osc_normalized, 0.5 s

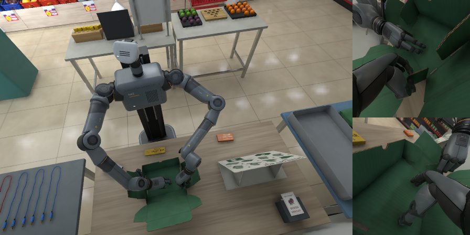R 562 -39 796, 2 3 -100, 4 100 3, 96, tips 17 -13 121, 29 107 123, 6 107 125, -13 40 67. L 624 109 855, 44 15 -89, -4 99 14, 0, tips 17 -36 107, 24 -52 111, 6 -46 64, -14 -43 56. Base. Camera 846 36 1975, -54 12 -83, 26 96 -4

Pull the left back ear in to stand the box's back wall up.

[-0.001, -0.003, -0.002, 0.000, 0.000, 0.000, -0.84, 0.000, 0.000, 0.000, 0.000, 0.000, 0.000, 0.000, 0.000, 0.000, 0.000, 0.000, 0.000, -0.183, 0.002, -0.101, 0.000, 0.000, 0.000, 1.00, -0.001, 0.002, 0.010, 0.000, 0.000, 0.000, 0.000, 0.006, -0.006, 0.000, 0.000, 0.000, 0.000, 0.000, 0.000]
